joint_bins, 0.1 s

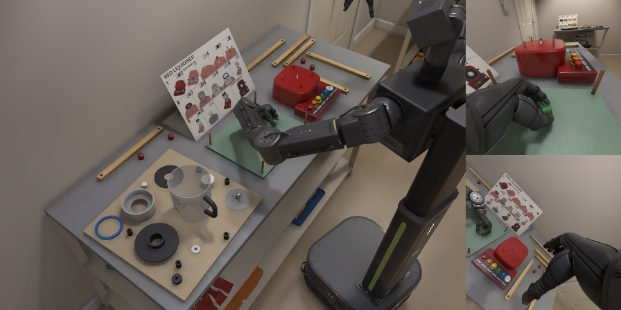R joints 145 52 -109 114 106 -72 41, 449 -154 1286, 0 0 -100, 94 35 0, 81, tips 13 -10 103, 18 89 104, 3 90 105, -11 90 102, -24 88 86. L joints 53 43 -67 71 116 -60 -31, 520 155 873, -44 -38 -81, -66 75 0, 17, tips 13 -25 104, 20 -54 105, 5 -55 105, -8 -34 52, -17 -33 47. Torso joints 764. Base. Camera -378 1042 2051, 54 -40 -74, -61 -79 -1

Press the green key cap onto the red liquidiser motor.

128 128 128 128 128 128 128 255 128 128 128 128 128 128 128 128 128 128 128 128 128 128 128 129 132 126 138 119 135 133 6 128 128 128 128 128 128 128 128 128 128 128 128 128 128 128 128 128 128 128
